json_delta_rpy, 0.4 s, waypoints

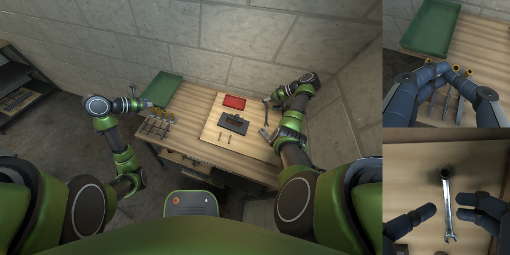R 650 -513 62, 5 -1 -100, -30 -95 -1, 24, tips 0 -21 130, 12 20 130, -12 20 131. L 545 218 227, 73 -13 -67, -17 -99 0, 0, tips 0 3 144, 12 -4 146, -12 -4 146. Base. Head 0 58. Camera 103 -1 699, 53 0 -85, 0 -100 0

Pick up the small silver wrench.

{"right": {"position": {"x": -1.7, "y": -1.3, "z": -48.3}, "rotation": {"roll": 0.0, "pitch": -0.1, "yaw": 0.0}, "grip": 0.20, "thumb": {"thumb_x": 0.0, "thumb_y": 0.0, "thumb_z": 0.1}, "index": {"index_x": 0.0, "index_y": 0.0, "index_z": 0.3}, "middle": {"middle_x": 0.0, "middle_y": 0.3, "middle_z": 0.1}}, "left": {"position": {"x": 0.0, "y": -0.1, "z": -0.3}, "thumb": {"thumb_x": 0.0, "thumb_y": -0.5, "thumb_z": -0.2}, "index": {"index_x": 0.0, "index_y": 0.4, "index_z": -0.2}, "middle": {"middle_x": 0.0, "middle_y": 0.4, "middle_z": -0.2}}, "base": {"forward": 0.0, "left": 0.1, "turn_left": 0.0}}
